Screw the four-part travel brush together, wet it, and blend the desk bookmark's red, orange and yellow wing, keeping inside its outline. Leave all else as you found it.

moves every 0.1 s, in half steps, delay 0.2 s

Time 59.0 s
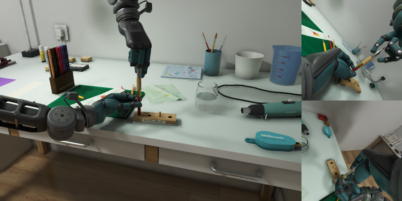C525 R493554412495600504542506409010t515529624i515565625m507544575r490540566e529476364 L491579411600504500500500400004t516461624i522441623m505442622r490460567e361548372

hold
Rt500504500i500496500
R499500503
R497500503t500504500i501495500
R495500503t500504500i501495500
Ri501495500
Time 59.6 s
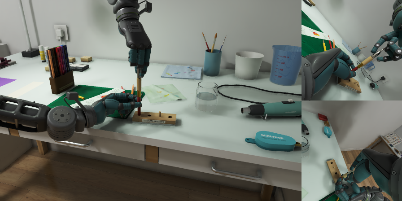C525 R493554413495600504542506409004t515533624i516561625m507544575r490540566e529476364 L491579411600504500500500400004t516461624i522441623m505442622r490460567e361548372

R498500501500504500500t499501500i500495500
R500500500500522500500t500502499i500497499m499500499
R500500500500548500500t501506498i501494498m500500497r500500497
R500500500500574500500t501507498i501496498e519512489
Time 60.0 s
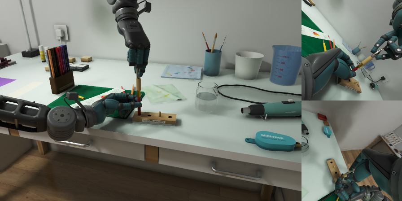C525 R493554413496600504537506407002t515533625i516557626m506544574r490540566e529476364 L491579411600504500500500400004t516461624i522441623m505442622r490460567e361548372

R500500500500590500500t501508498i501494498m500500497r500500497
R500500500499598498500m500500497r500500497e533510476
R499500498499602498500m500500497r500500497
R497498499500602500500m500500497r500500497e550506457
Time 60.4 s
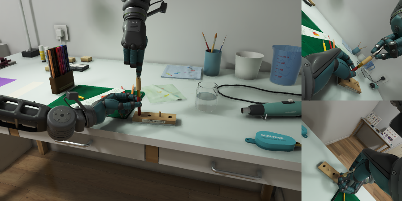C525 R493554413499600506480506402001t515534624i516557625m506544571r490540562e534479361 L491579411600504500500500400004t516461624i522441623m505442622r490460567e361548372

R499500498500602500500
R500500500500600500500m500500497r500501498e555496443
R500500500500600500500
R498500501500602500500e552488436
